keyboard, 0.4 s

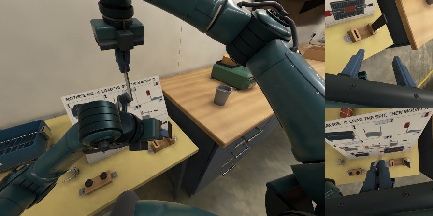R -118 126 363, -15 95 26, 83 -2 56, 5. L -21 302 242, 39 78 50, 92 -36 -15, 57. Base. Head -15 38. Camera 509, 0 62 79, 100 0 0

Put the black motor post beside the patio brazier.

R> a2 r5 x5 L> d69 f26 w34 k11 q17 j8 x7
